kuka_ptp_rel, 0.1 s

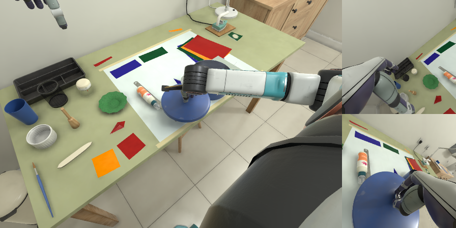R joints 4 61 -29 116 16 -77 85, 418 -381 109, 0 0 -100, 76 -66 0, 12, tips 15 34 121, 21 62 123, 4 61 123, -12 57 120, -27 59 108. L joints 96 8 -75 89 58 -98 74, 549 -97 470, 0 0 -100, -100 0 0, 93, tips 15 10 122, 21 -103 119, 4 -105 123, -13 -106 119, -28 -102 98. Torso joints 480. Camera 94 -46 639, 45 -37 -81, -63 -78 0

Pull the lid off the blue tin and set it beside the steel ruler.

R: PTP_REL {A1 -0.19, A2 -1.88, A3 -0.88, A4 -2.73, A5 -1.89, A6 1.85, A7 -0.07}
R: GRIP(0.0)
L: PTP_REL {A1 -0.06, A2 0.03, A3 -0.02, A4 -0.19, A5 -0.02, A6 0.14, A7 -0.15}
